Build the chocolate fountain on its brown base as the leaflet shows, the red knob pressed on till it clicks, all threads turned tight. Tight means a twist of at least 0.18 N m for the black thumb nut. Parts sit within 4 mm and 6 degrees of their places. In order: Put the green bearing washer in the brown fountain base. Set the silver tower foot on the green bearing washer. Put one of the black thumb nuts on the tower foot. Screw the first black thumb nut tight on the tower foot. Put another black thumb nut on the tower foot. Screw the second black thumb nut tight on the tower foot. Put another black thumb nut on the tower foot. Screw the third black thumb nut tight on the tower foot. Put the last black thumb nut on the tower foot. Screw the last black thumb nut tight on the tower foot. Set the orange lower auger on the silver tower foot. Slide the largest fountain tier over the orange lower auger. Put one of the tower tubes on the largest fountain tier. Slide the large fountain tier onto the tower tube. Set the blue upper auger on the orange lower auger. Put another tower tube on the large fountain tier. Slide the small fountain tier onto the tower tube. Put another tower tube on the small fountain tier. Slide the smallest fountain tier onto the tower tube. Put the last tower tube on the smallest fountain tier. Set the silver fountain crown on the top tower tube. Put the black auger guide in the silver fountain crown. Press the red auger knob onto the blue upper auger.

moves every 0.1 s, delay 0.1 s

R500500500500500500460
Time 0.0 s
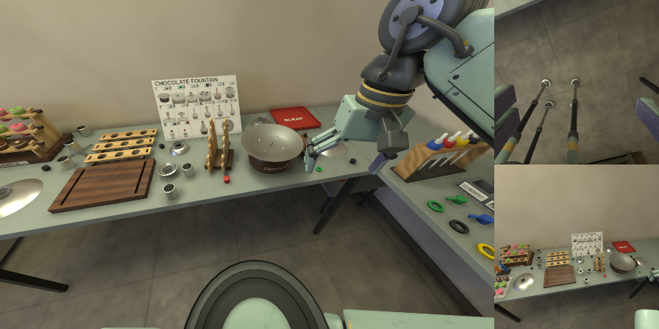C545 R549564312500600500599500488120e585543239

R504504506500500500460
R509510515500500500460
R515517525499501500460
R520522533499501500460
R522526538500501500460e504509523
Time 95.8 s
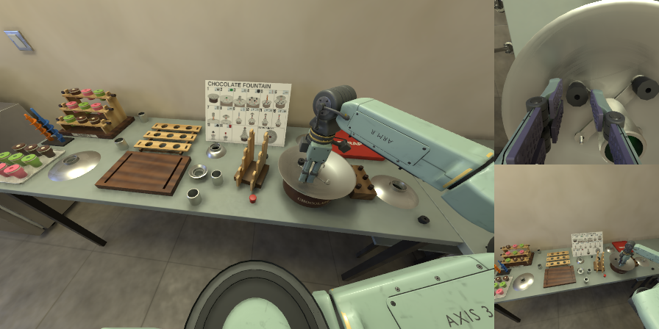C545 R550604344500600501506499600031e586548261

R500504500500441500500e506523505
R500503500500442500500e505522506
R500502500500442500500
R500501500500448499486e500500500
R500500500500476500500e497488498
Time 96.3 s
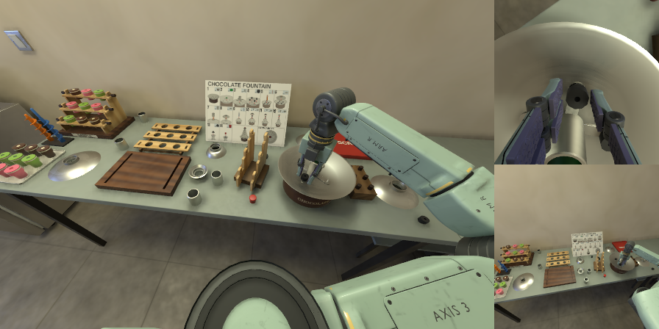C545 R550605344499600500415499553031e589559264

R500499500500511500500
R501500500500537500500
R501500500500552500500
R501500500500558500492
R501500499500558499500
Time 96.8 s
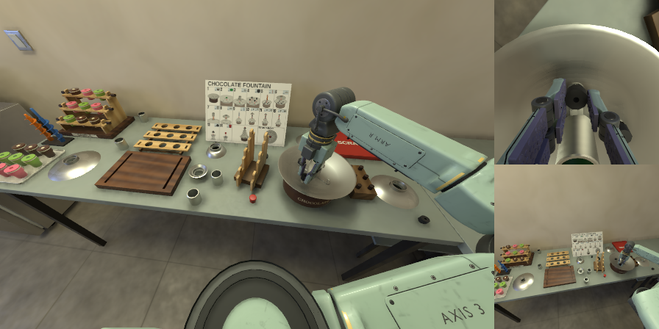C545 R549605344499600500446499584023e587552262

R501500499500559499500e497491499
R501500499500559500500e500499500
R501500499499558500500
R501500499499553500510
R500500499500524500508
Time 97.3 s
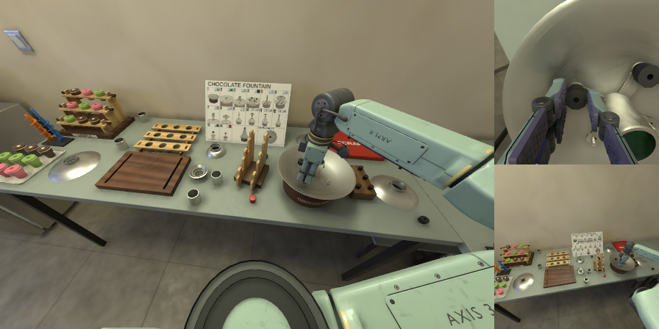C545 R550606344500600500548500588023e585546261

R499499499500491500500
R500496500500464500500e505515503
R501494501500448500500
R501498501500443500500
R500503500500443500500
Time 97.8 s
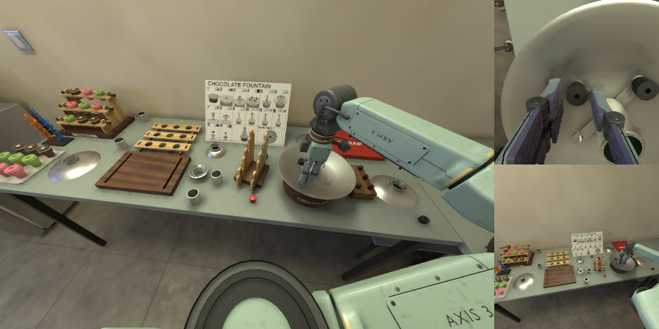C545 R550604344500600501505499600031e586548261

R499505500500443500500
R499504500500442499500
R500502500500443499500
R500500500500448500486
R500500500500477500500e500500500
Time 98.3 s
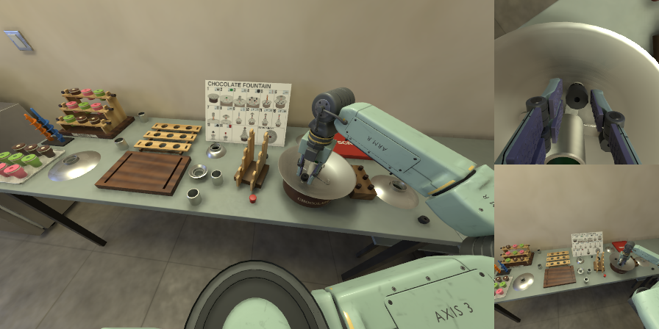C545 R550605344500600500415500552031e589558264

R500500500500511500500
R500500500500537500500
R501500500500551500500
R501500500500557500500
R501500499500558500492
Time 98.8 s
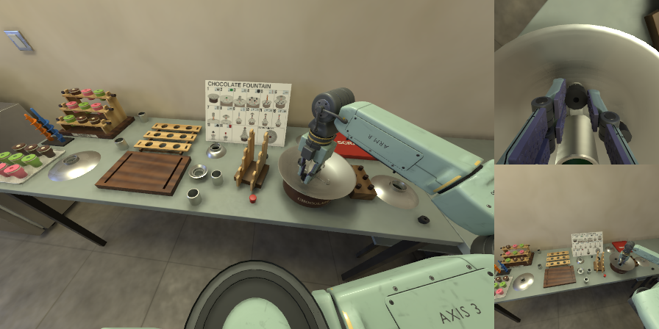C545 R549605344500600501446499584023e588554263

R501500499500559500500
R501500499499560500500e498495500
R501500499499559500500e500500501
R501500499500554500500
R501500499500535500500
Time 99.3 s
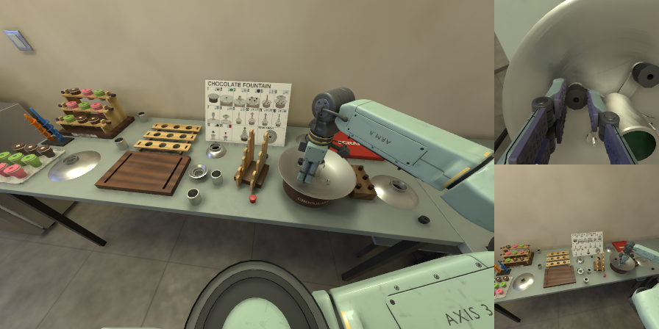C545 R549606344500600500549500587023e586548261

hold
hold
hold
R500499499499489500510
R500499499499476500508
